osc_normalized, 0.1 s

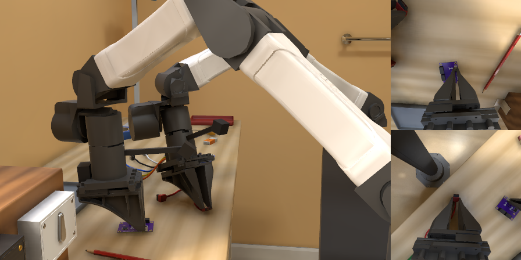R 373 63 22, -29 26 -92, 64 77 2, 14. L 454 176 16, -6 -2 -100, -34 94 0, 5. Camera 173 791 322, 28 -94 -21, -96 -29 0

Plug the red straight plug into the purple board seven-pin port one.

[0.003, 0.000, -0.003, 0.019, 0.036, -0.063, 0.65, 0.000, 0.000, 0.000, 0.000, 0.000, 0.000, 1.00]
